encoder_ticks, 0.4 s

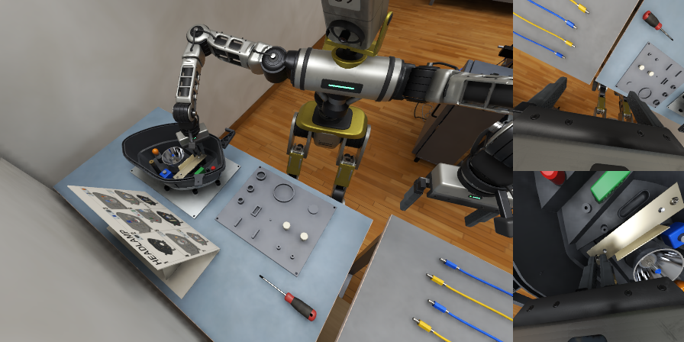R joints 60 104 -80 115 -92 70 -33, 271 -478 97, -1 0 -100, 71 -71 -1, 8. L joints 124 44 -103 86 -66 103 -138, 459 240 366, 0 0 -100, 0 -100 0, 110. Torso joints 392. Base. Camera 763 -15 836, -52 -23 -82, -32 94 -7
2730,3232,1135,3360,1004,2844,1673,8,3464,2547,876,3031,1295,3217,482,110,392,0,0,2048

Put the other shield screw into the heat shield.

2726,3230,1131,3358,1001,2836,1673,0,3463,2547,875,3031,1295,3217,482,110,392,0,0,2048
